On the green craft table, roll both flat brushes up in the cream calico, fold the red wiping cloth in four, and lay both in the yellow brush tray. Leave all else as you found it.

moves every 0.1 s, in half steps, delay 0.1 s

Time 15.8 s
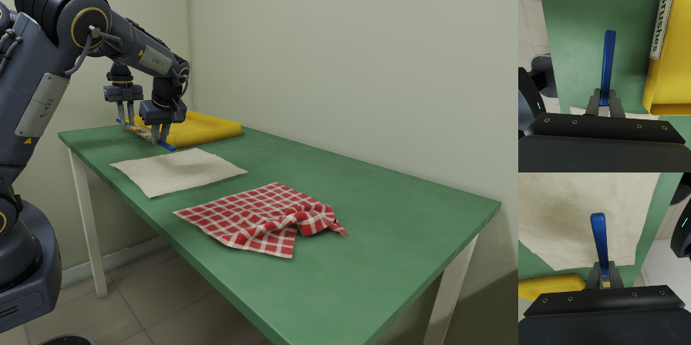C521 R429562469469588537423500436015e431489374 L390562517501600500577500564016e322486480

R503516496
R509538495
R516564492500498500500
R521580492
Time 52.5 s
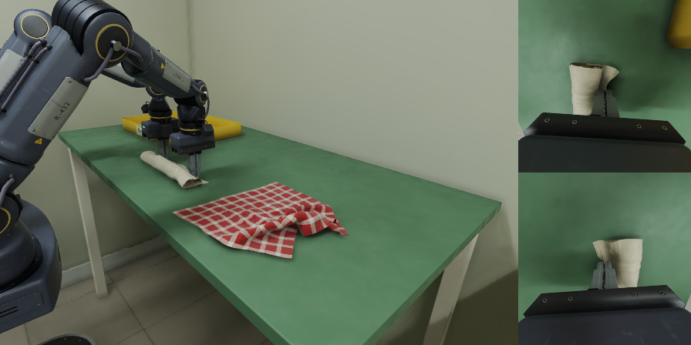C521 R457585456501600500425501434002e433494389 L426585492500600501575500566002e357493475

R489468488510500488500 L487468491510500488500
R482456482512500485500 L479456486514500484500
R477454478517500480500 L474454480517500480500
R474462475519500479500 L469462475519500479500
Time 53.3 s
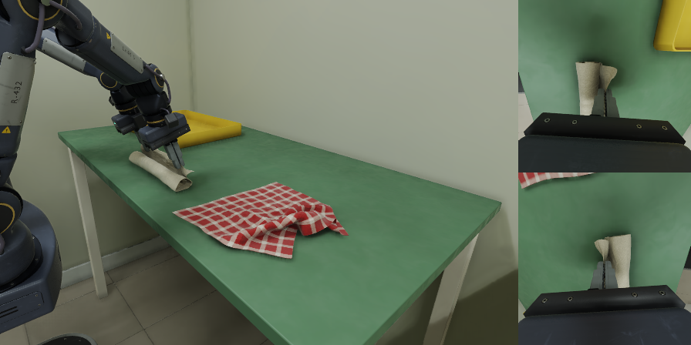C521 R448573448526594523430535438002e419482369 L416573484526594523570465562002e335480464

R468512467521502476500 L463512472523500475500
R466518468519502477500 L465518471520500478500
R467524470515500481500 L465524471516500483500
R469526471512500487500 L467528474512500487500
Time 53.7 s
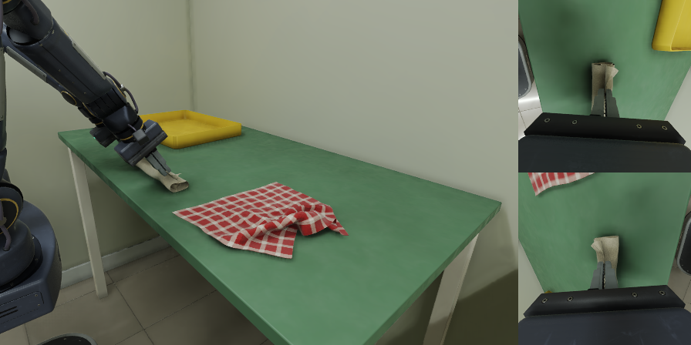C521 R441576442542583537438555445002e411479360 L409576477542583536563445555002e325477458

R477522476 L474524480508498494500
R483516484503500496500 L482516487504498498500
L490508494
R498502496
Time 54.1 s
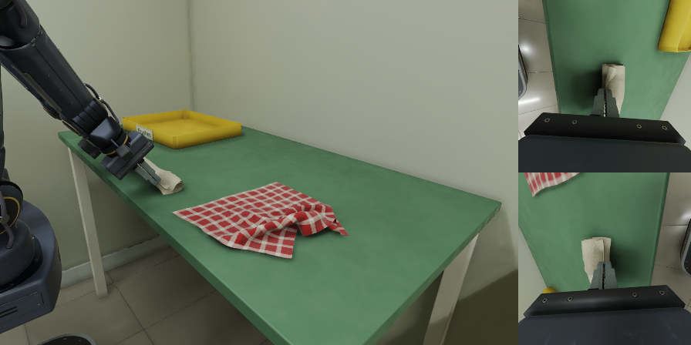C521 R436581438545580540441560447002e409478359 L404580473546580540560440553002e325476454

L498500501
hold
hold
R501500497500502500512 L498500501500500500512
hold
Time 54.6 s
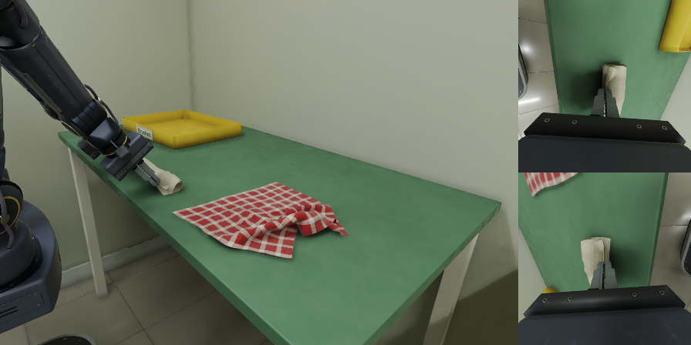C521 R436581438545580540440560447002e409478359 L404581473546580540560440553002e325476454

hold
R500498500
hold
hold
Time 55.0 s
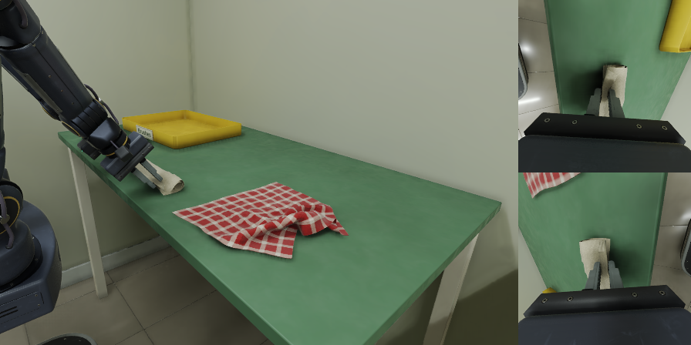C521 R436581438545580540440560447014e410478359 L404581473546580539560440553014e325476454

hold
hold
R496498497500500500506 L499498498502500499506
R492498493 L492496493
R486494487 L485494488
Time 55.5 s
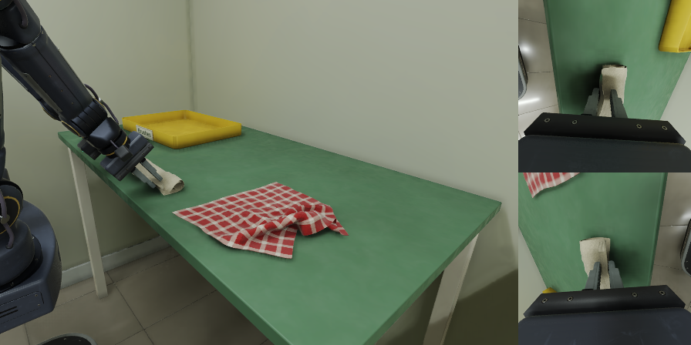C521 R436581438545580540440560447014e410478359 L404581473546579540560439553020e325476454

R476488479498500501500 L475488477499500503500
R468480473496500502523 L469480471497500504523
R471464470488498508500 L467464470490498512500
R477450473479494515500 L468450469483498520500
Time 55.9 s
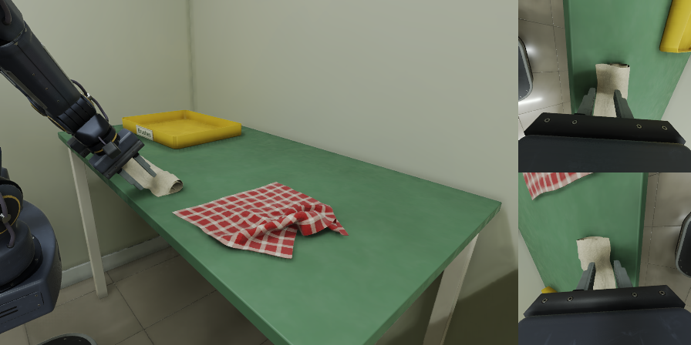C521 R431578433544581538439558446041e408478353 L399578469544581539561441554041e319476455

R485450474468482521500 L467450461475498526500
R491456473462468522500 L462456452471498531500
R496466471460456523500 L458466445469498532500
R501476470462450522500 L457474441471498531500
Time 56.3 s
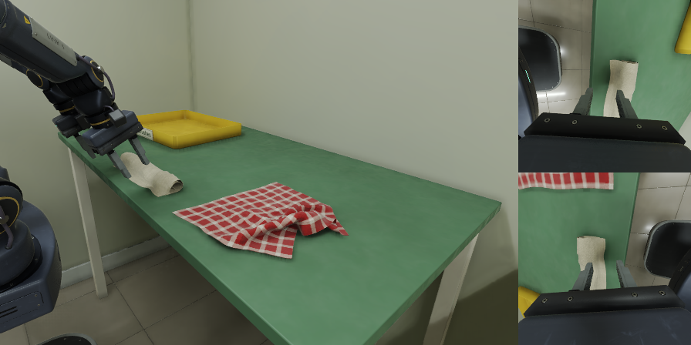C521 R428568427527593523443535426043e406479344 L392568460526593524569464563043e308478458

R502480470464448523500 L456478440473496530500
R502480470469450523500 L457482441474496529500
R502484477478460518500 L467486454481498523500
R501490484484470513500 L476488467486498516500
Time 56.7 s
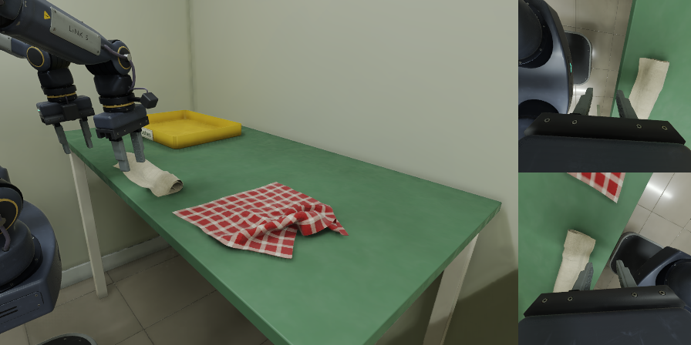C521 R429563421506600505471507405043e407479346 L383564448506600506572492569043e307478459

R500494491490482507500 L486492482491498509500
hold
R499498498 L497500499
hold
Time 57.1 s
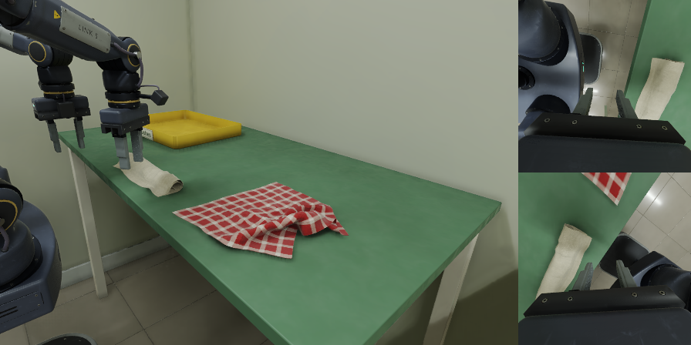C521 R429562420501600500481500402043e408479349 L380562445500600500572500570043e308478458

R499500498
hold
L499500498
L500502500
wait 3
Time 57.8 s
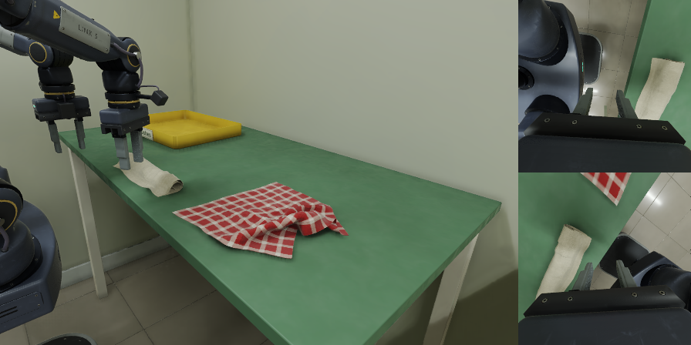C521 R429563420501600500481500402043e408479348 L381563445500600500572499570043e308478458

B501499500
B503493498
B508483496
B513472494
B517464492
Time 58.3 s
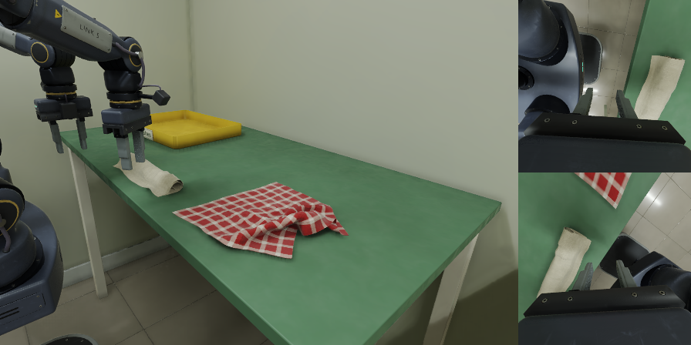C521 R432562418501600500480500402043e411479347 L383563444501600500572499569043e312478457

B520456490
B523449489
B526443488
B528440486
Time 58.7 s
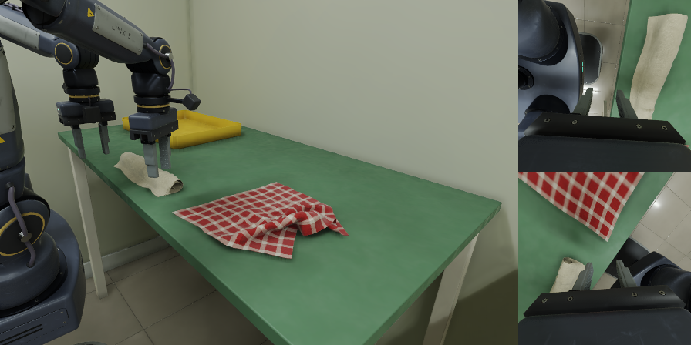C521 R451562407501600500478500403043e428479337 L403563434501600500574499567043e332478450

B529437485
B529437486
B528439487
B526442487
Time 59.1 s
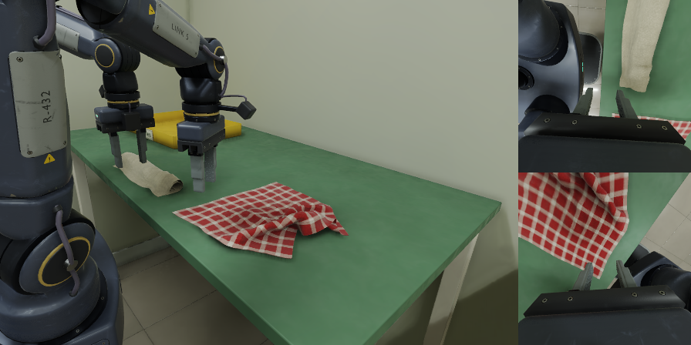C521 R478563391501600500474500404043e451479322 L431563420500600500577499564043e360478438

B524447488
B521453489
B518462491
L496498500500500500500 B514471493
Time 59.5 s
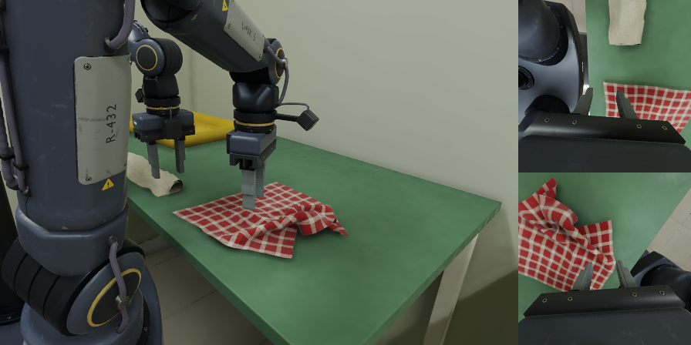C521 R501563375501600500470500405043e471479307 L455563406500600501579500561043e384478427

B510480496
B504490498
hold
hold
